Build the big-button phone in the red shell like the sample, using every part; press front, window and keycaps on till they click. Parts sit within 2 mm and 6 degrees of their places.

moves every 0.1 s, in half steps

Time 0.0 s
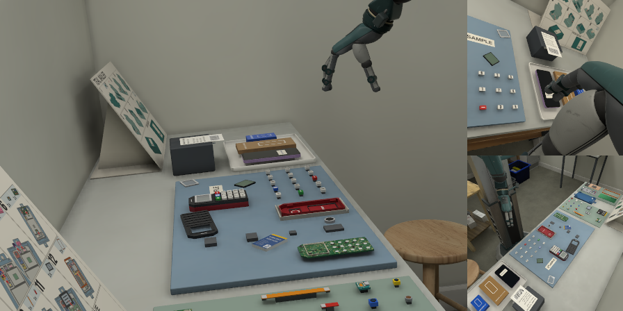C515 R560552578500600500420500560096t515488623i521606624m504606625e551423590

hold
Rm500498500
Ri498500500m500481499
Ri496500500m500456485
Ri495500500m501444462
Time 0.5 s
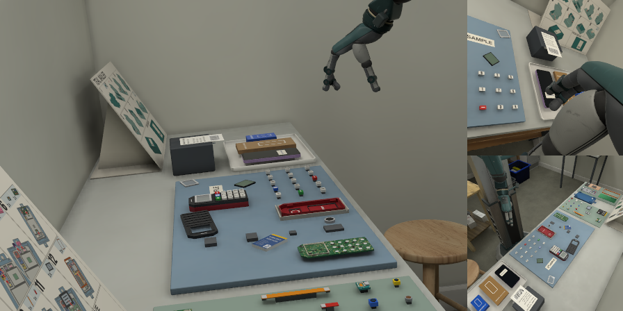C515 R560552578500600500420500560087t515488623i519605624m504574618e551423590

Rm502457456
Ri498500500m502481467
Rm501495486
Rm501498493
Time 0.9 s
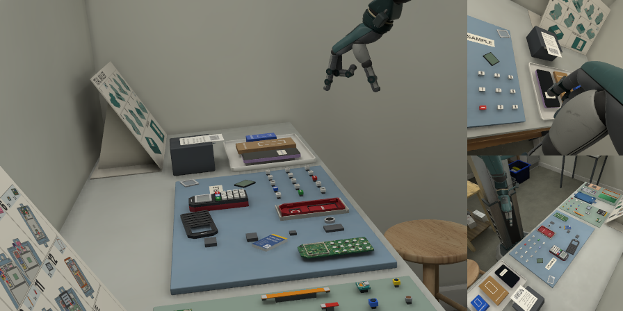C515 R560552578500600500420500560071t515488623i516605624m506544579e551423590

Rt500501500i499499500m500500495
R496502496500498500500t500511501i499489501m500500496
R487506488497496500500t500514501
R472514474493492499500t500514499i500485496
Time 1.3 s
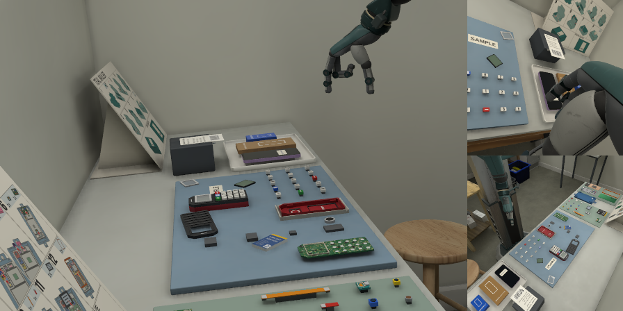C515 R559553577500600499419500559058t515497624i515596625m506544574e550423588

R458522460490488496500t500512493i500487489
R449532446488484495500t500513486i501486483
R445538436487482494500t500511484i501489486
R446546429487482494500t501511488i501490493
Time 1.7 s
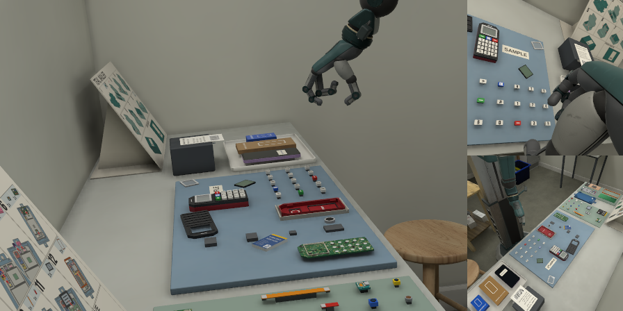C515 R547561564505599490412509548030t516515610i516577608m506543574e542424574

R451552426487484494500t501507496i500501500
R458558427490484493500t501508497i501494498m500500498
R464564430491486492500t501504499i501495499m500500501
R471564436493488493500t500502499i501494499m500500501
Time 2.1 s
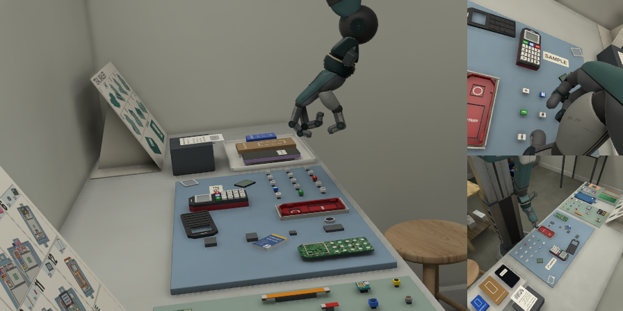C515 R538575549512598483408518536019t517523606i517571607m506543574e534433557

R478560444494490495500t500501500m500500501
R485548457496492496500
R492532471t500502500
R495516485499498499500t500507498i501491497m500500498
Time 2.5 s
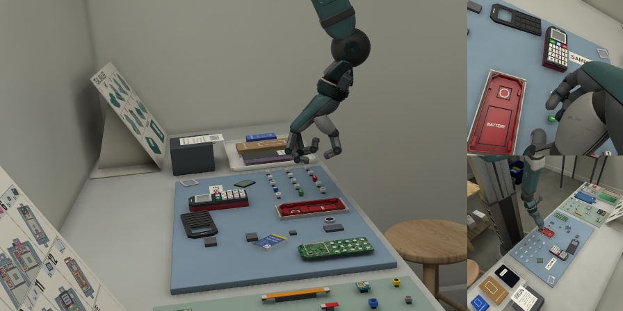C515 R536584541516597481407521531017t517524606i517569607m506543574e532442548

R497506494t500500499i500499500m500500499
R499500499t500499501i499502501m500500501
Rt500497501i499505502m500500501
hold
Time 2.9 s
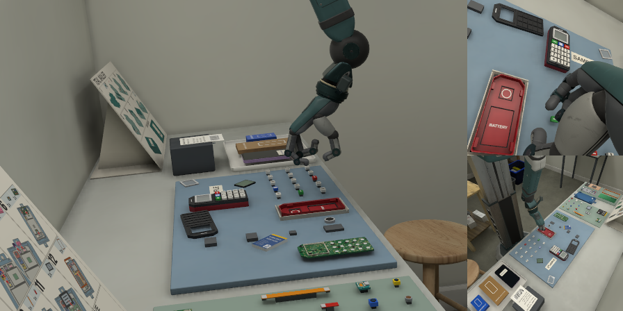C515 R535584540516597481407521531017t517524606i517569608m506543574e532443547

R500506500
R500518500e501520499
R500532500e500532500
R500536500e500536500
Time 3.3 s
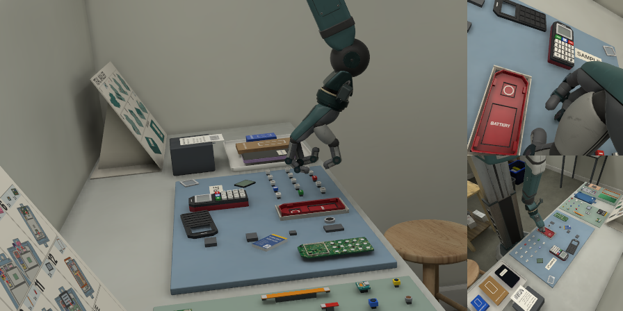C515 R535590540516597481407521531017t517524606i517569608m506543574e532447547

R500526500e499528499
hold
hold
hold
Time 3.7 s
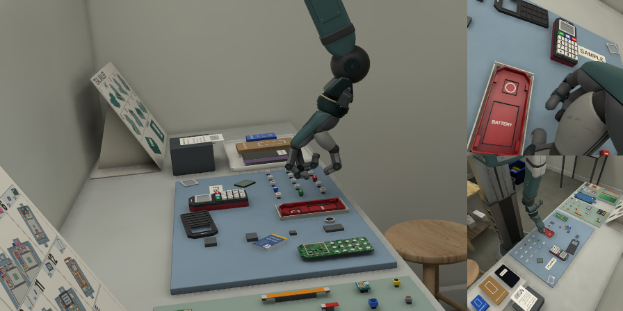C515 R535592540516597481407521531017t517524606i517570608m506543574e532450547

hold
Rt500501500i500499500
R500500494501496501500t500502499i500497499
R501500487503490506500t501509498i502491497m500500498
R503500479505484507500t501503499i501496499m500500499
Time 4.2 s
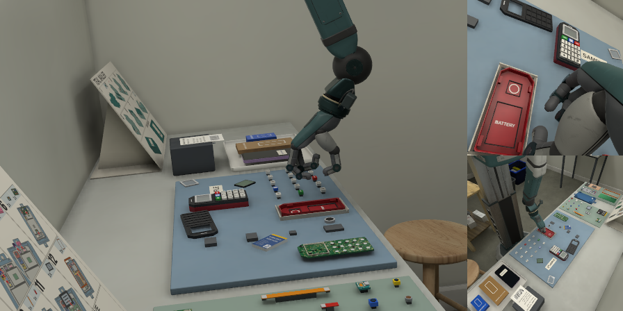C515 R535592538514598483405519526010t517529605i518564606m506543573e532451545

R503500470508476510500t501509498i501492497m500500498
R503500464508472512500t500497502i499504502m500500501
R504500460509470514500
R504500457511468515500m500500502
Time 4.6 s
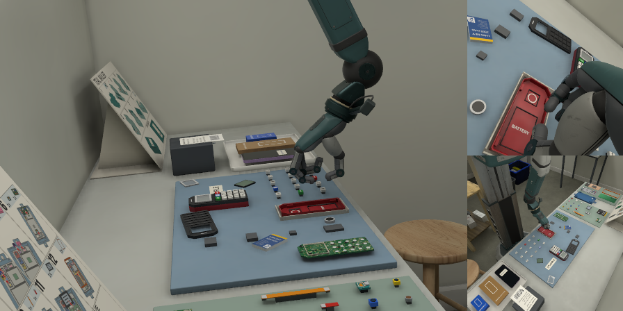C515 R535592531508599492401508506011t517528607i517566608m506543574e532453537

R504500457509468517500
R504500457509468517500t500499500
R504500457509468517500
R504504457509470517500
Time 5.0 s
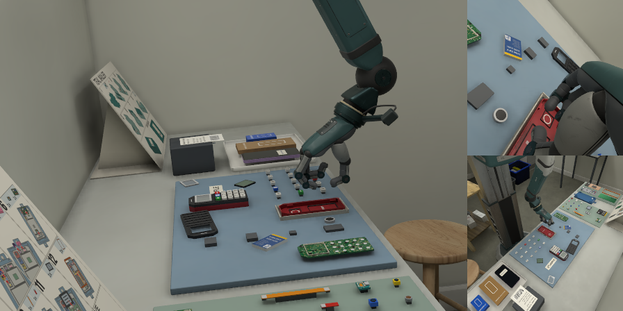C515 R536592524498600500401498484013t517527607i517567608m506543574e533457527

R504510457508470515500
R504530463506474514500
R503548473505482513500
R502546486502490507500
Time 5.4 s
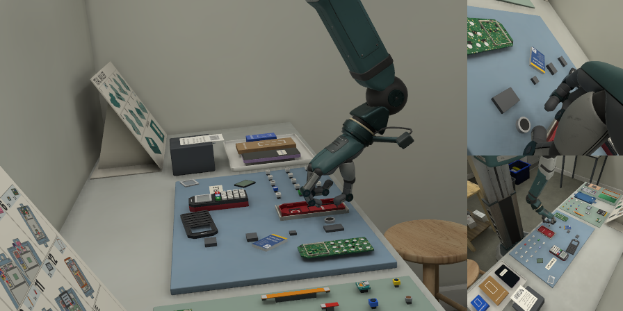C515 R536599516486599505407489465013t517527607i517567608m506543574e536467519

R501534493501496501500
R500518497
hold
hold
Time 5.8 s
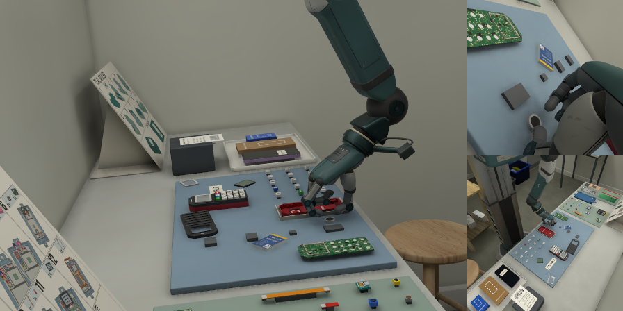C515 R536603515486599505407489464013t517527607i517567608m506543574e537471519

R501510499
R500520497
R500516497
hold
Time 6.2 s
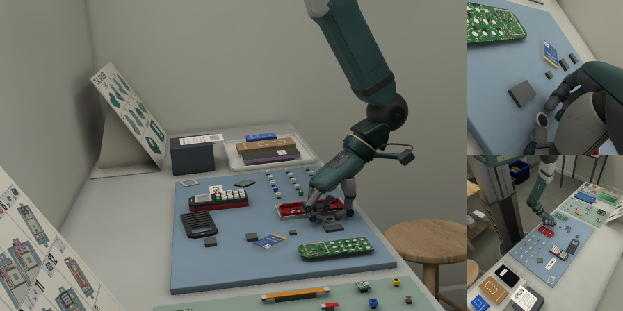C515 R536605515486599504407489464013t517527606i517567608m506543574e538473518

R500500500
hold
Rt501505500i501495500
hold
Rt500505500i500495500
Ri500495500
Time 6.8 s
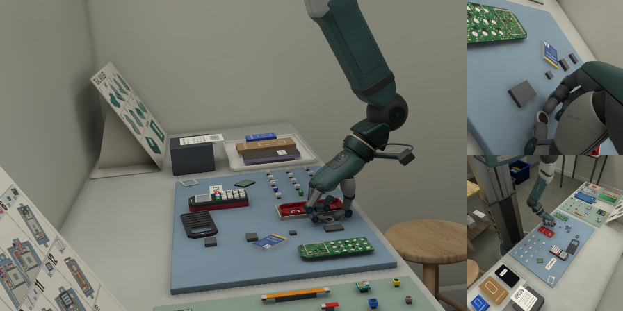C515 R535605515486599504407489464007t518531606i518563608m506543574e538473518

Ri501495500
Rt500498499i501498499
R500502500500500500500t500500498i500497497m500500498
Ri500498498m500500497
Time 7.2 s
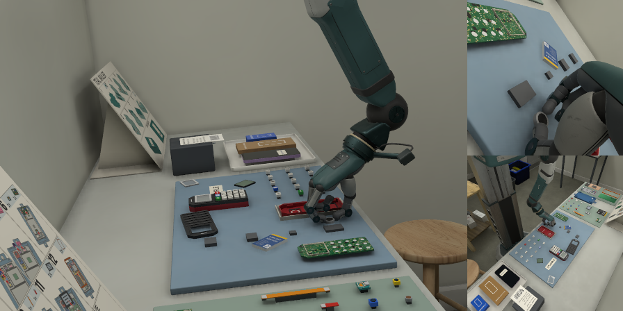C515 R535605515486599504407489464007t517530606i519561608m506543574e538473518

R500500500t501504499i500497499m500500497
R500498500t501505499i501496499m500500497
R500498500i501495499m500500497
R500496500t500505498i501494498m500500497
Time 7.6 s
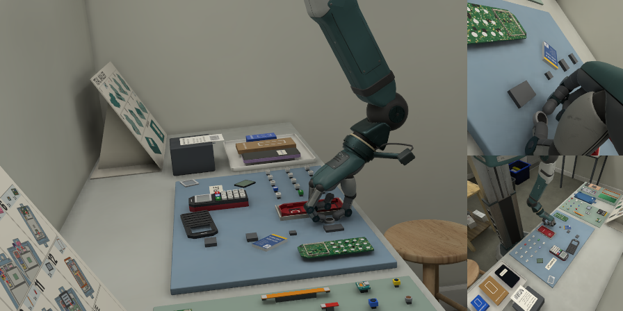C515 R535605515486599504407489464006t518531606i518561608m506543571e538473518

R500494500t500506497i501493497m500500497
R500484500
R497472503m500500497
R488460513500504500500
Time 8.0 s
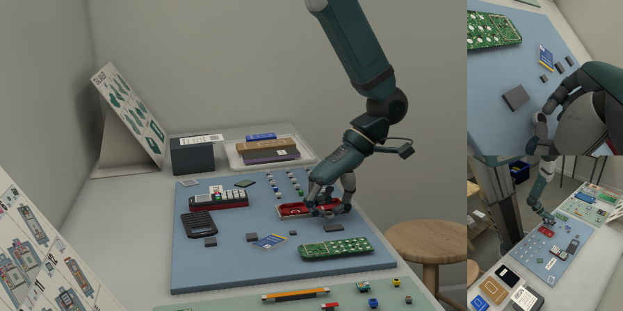C515 R535603515486599504407489464006t518531607i518561608m506543567e537470518

R476454527500510500500m500500497
R457468547500518500500
R443490562500522500500
R448518558500520500500m500501499
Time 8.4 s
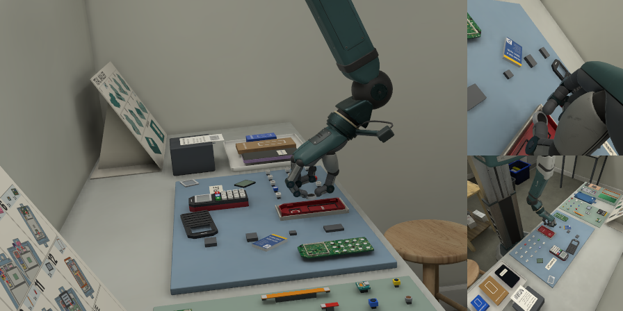C515 R527595524487599506404489475006t518531607i518561609m506543564e534462528

R460536544500514500500
R479538527500508500500
R492530512
R499518504
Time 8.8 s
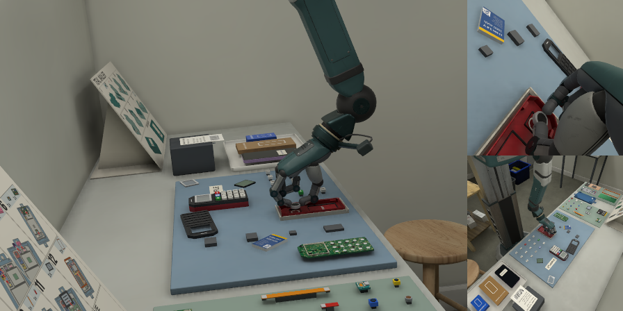C515 R521603530487599507402489482006t518531607i518561609m506544563e534468534

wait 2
R501500501500500500500
hold
R500500500
hold
R500504500
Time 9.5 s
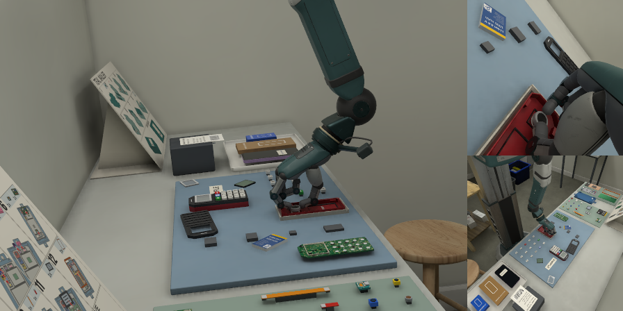C515 R521603531487599507402489482006t518531607i518561609m506544563e534469534

R499506501
hold
R499502501
R499504501
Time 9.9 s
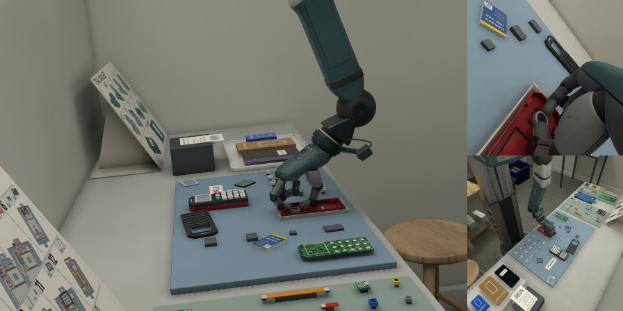C515 R521604531487599507402489482006t518531607i518561609m506544563e534469534

hold
hold
Rt500503499i500496498
Rt500499500i500499500
Rt500498500i500502500
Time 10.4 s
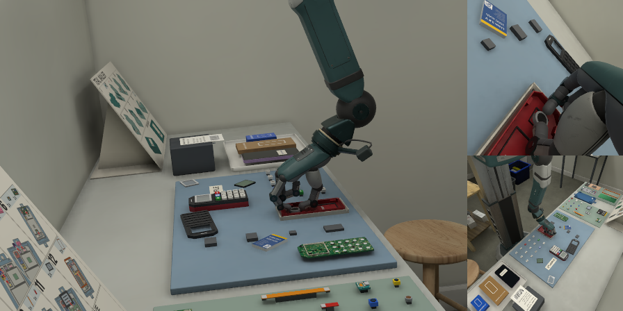C515 R521605531487599507402489483006t518531607i518561609m506544563e534470535

Rt500497501i500503500
Rt500498500
Rt500498500
R500496500
R500490500i500502500
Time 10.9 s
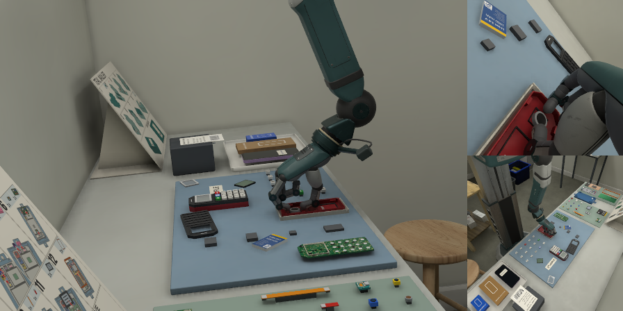C515 R521604531487599507402489482010t518529606i518564608m506544563e534469535

R499484501t500501500m500499503
R500482500m500500506
R500486500m500500506
Ri500499500m500500506
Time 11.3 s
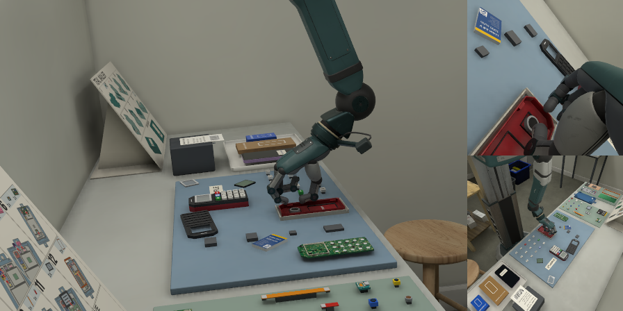C515 R521601531487599507402489482010t518529606i518565608m506544569e534466534

Rm500500505
hold
Rm500500503
R500492500t498489501i498512499
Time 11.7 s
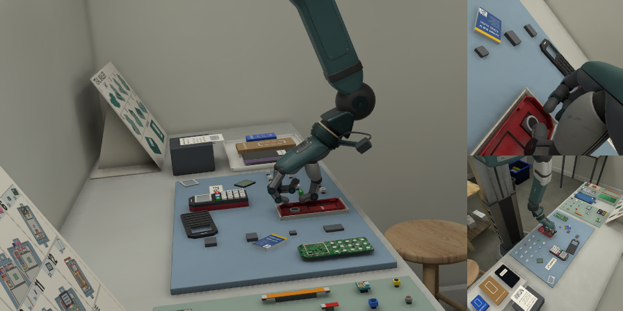C515 R521601531487599507402489483009t518530606i518564608m506544574e534466534

R500482497500498500500t497484505i497518504
R494472486503492500500
R486466468506484500500t499491503
R479472451508476500500i500502501
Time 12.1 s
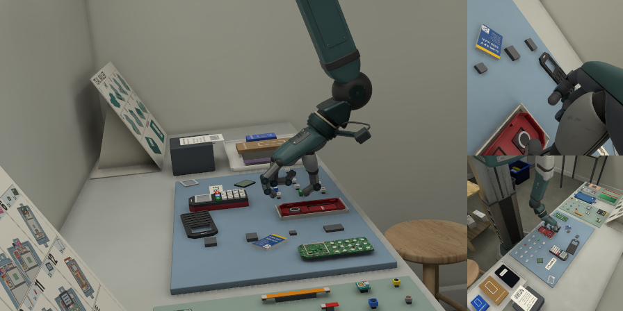C515 R519595526487599510404490474034t515514611i515582612m506544574e533460531

R474484439511472499500
R470494432513468498500
R468498428513468498500
R468500425513468498500
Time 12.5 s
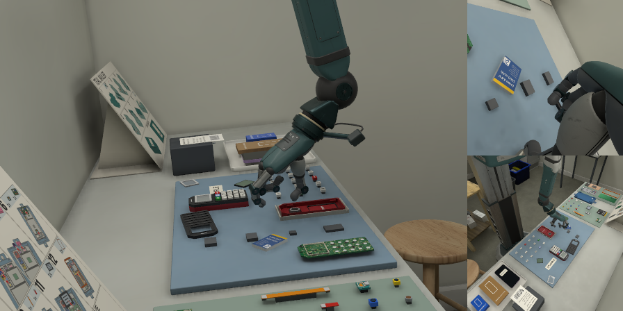C515 R512593512485598516413494451035t516512611i515582612m506544574e534455520

R469504424513468501500
R471514428513470501500
R476530437510476501500
R484538455506484500500
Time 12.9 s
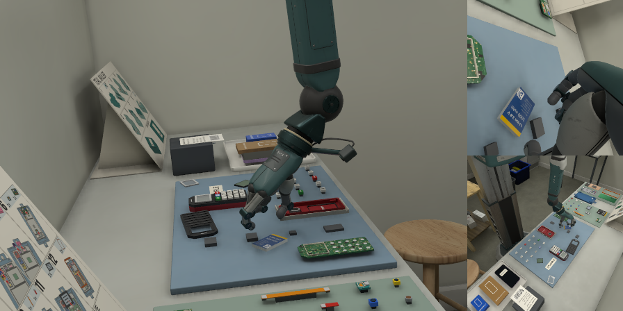C515 R505598498481596521425499434035t516512611i515582612m506544574e537457511

R493534478503492500500
R500522492
R501510499
R501502499
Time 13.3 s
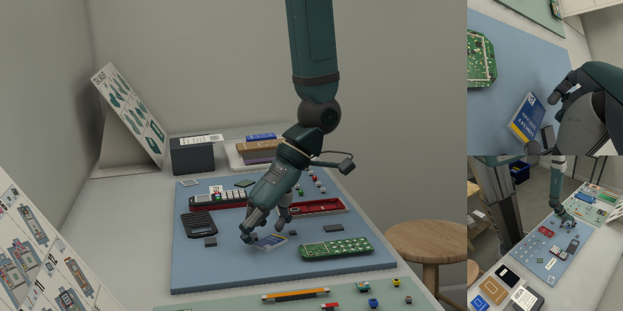C515 R505602497481596521426500433035t516512611i515582612m506544574e539463509

hold
hold
R500506500
R500514500
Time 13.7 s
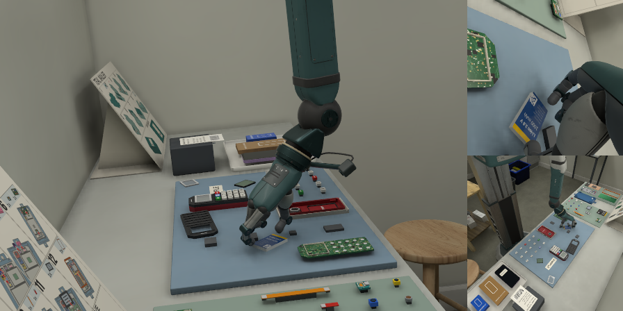C515 R505603496481596521426500433035t516512611i515582612m506544574e539463509

R500518500
R500516500
hold
Rt500500501
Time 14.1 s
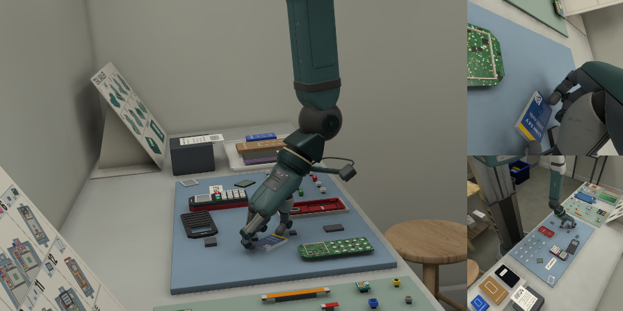C515 R505605496480596521426499433035t515512611i515581612m506544574e539465509

hold
hold
Ri501495496
Rt500501500
hold
